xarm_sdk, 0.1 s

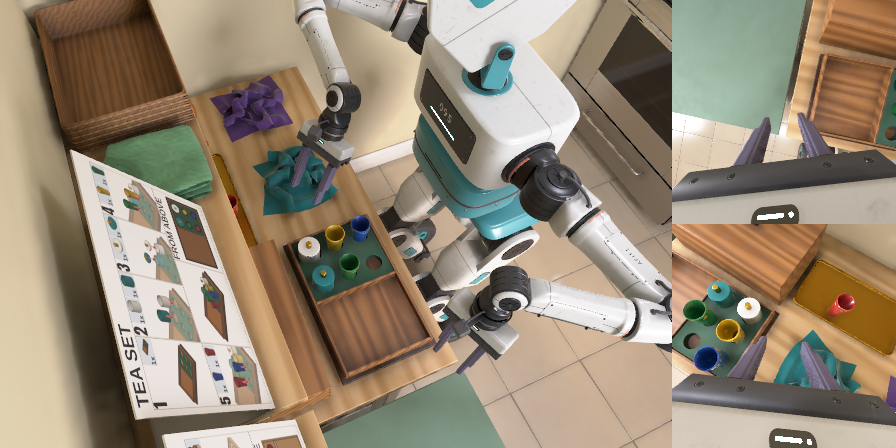R 427 -92 129, 43 19 -88, 40 -92 0, 63. L 314 412 159, 24 9 -97, 34 -94 0, 50. Base. Camera 674 583 1230, -22 -44 -87, -92 40 3
right.set_servo_cartesian([427.0, -92.5, 128.5, -179.8, -28.3, 23.4])
right.set_gripper_position(421)
left.set_servo_cartesian([314.4, 411.6, 159.0, 179.8, -15.0, 20.0])
left.set_gripper_position(335)
base.move(0.0, 0.0, 0.0)

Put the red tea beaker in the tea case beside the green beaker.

right.set_servo_cartesian([468.0, -117.0, 127.0, -180.2, -27.6, 21.1])
right.set_gripper_position(444)
left.set_servo_cartesian([314.5, 411.6, 159.0, 179.8, -15.0, 20.0])
